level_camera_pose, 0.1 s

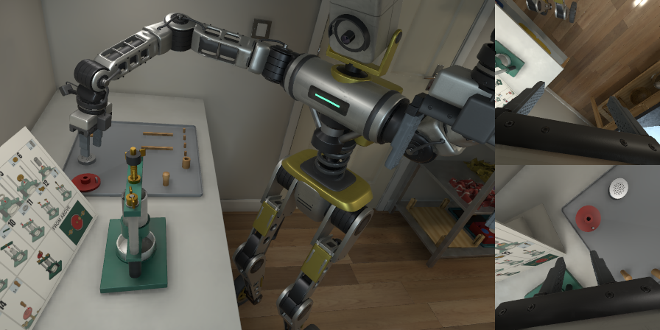R -333 549 763, -13 99 3, 21 0 98, 44. L 262 205 303, 0 100 0, 68 0 -73, 110. Base. Camera 739, 10 57 81, 99 -17 0
R417637441487599503521500598044 L565551326500600500568500427110 B500500500

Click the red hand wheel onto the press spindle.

R409646449484599501506500600044
